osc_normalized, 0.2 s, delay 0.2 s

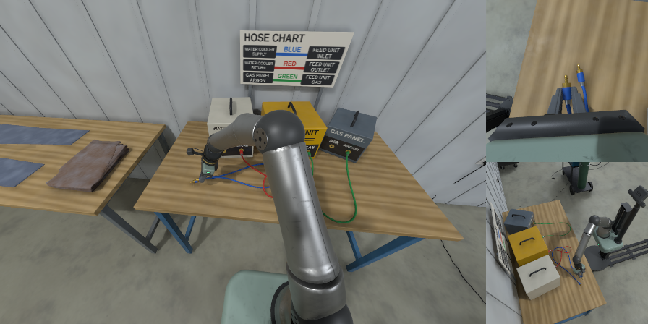R 481 404 909, -11 41 -91, 96 27 0, 17. Camera 13 158 1516, 70 7 -71, 10 -99 0

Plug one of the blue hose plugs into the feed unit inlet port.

[0.079, -0.233, 0.043, 0.001, 0.011, -0.235, 1.00]
